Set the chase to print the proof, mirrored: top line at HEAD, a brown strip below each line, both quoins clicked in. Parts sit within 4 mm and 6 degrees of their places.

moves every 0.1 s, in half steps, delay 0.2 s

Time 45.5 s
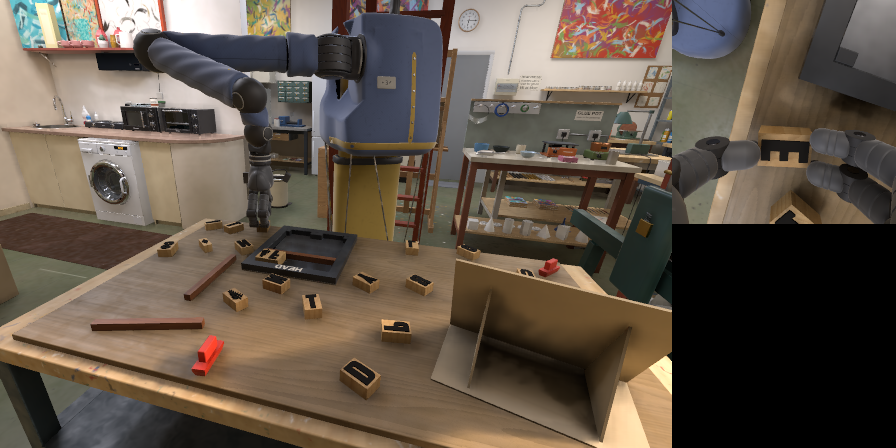C521 R450591471500600500501500400039t500469659i515530660m485531660e364472525

R502494502
R502484500500498500500t500507497i500494498m500494498
R504472498500494500500
R511466487500478500500
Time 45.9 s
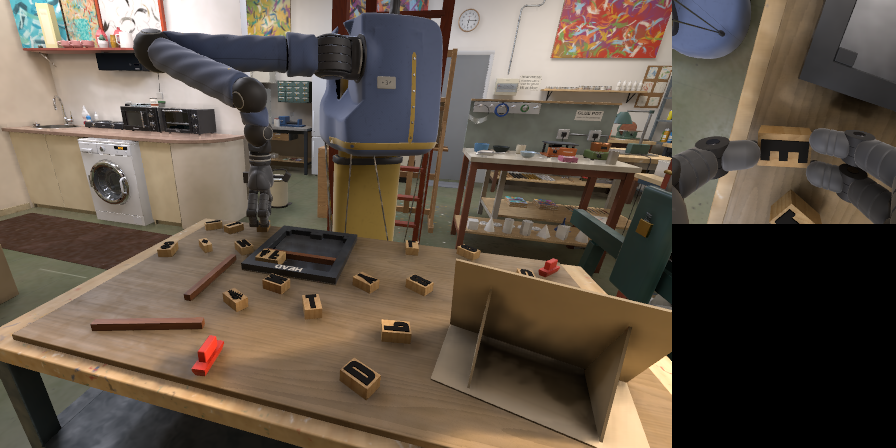C521 R450590470500600500501500400039t500469659i515530660m485530660e364472525

R517466472500458500500t500509496i500493497m500493497
R520468462500442500500
R525472456500434500500
R525482454500432500500t500510496i500491497m500492497
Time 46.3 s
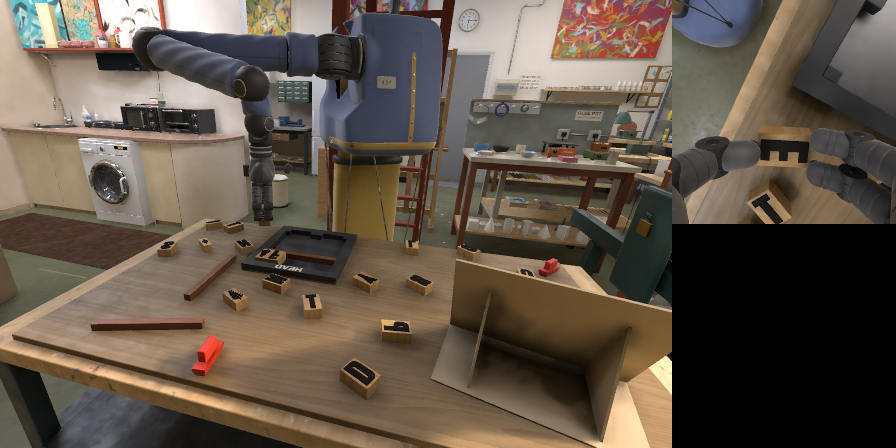C521 R453583465501600500530500405039t500469659i515530660m485530660e366470520

R525490454500430500500
R525492456500430500500t500511495m500491497
R525492454498430500500
R525492454498430500500
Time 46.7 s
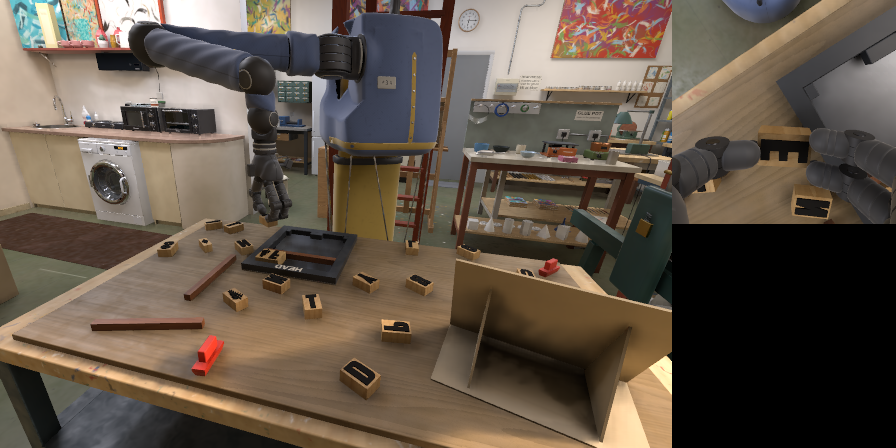C521 R458581454500600501574500433039t500469659i515530660m485530660e370469508

R525492454498430500500
R525494454498430500500
R525494456498430500500
R525494456500430500500
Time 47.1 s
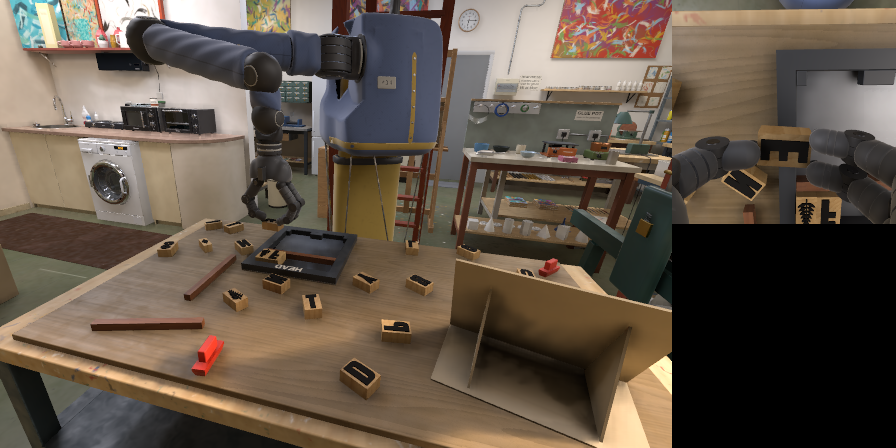C521 R464580443500600500598500481039t500469659i515530660m485530660e375468498

R525494454500430502500
R525494454498430502500
R525496454498430500500
R525498456500430500500
